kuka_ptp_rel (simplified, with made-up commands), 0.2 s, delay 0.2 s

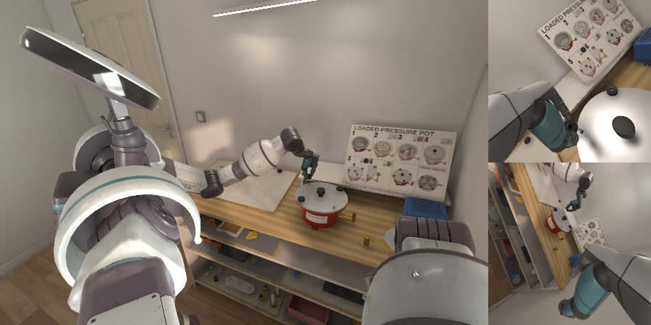R joints 46 103 -36 128 86 -35 -28, 545 -453 1138, 37 -27 -89, 58 81 -1, 34, tips 21 21 153, 21 96 155, 9 54 93. L joints 57 22 -29 97 14 -95 39, 807 171 1004, -1 1 -100, -97 -22 1, 15, tips 21 -32 153, 23 -79 155, 8 -56 78. Torso joints 527. Base. Camera 76 -598 1640, 39 79 -46, 87 -49 -10

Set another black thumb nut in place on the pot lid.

R: PTP_REL {A1 0.00, A2 0.04, A3 -0.07, A4 -0.04, A5 0.10, A6 0.08, A7 -0.11}
L: GRIP(0.5)
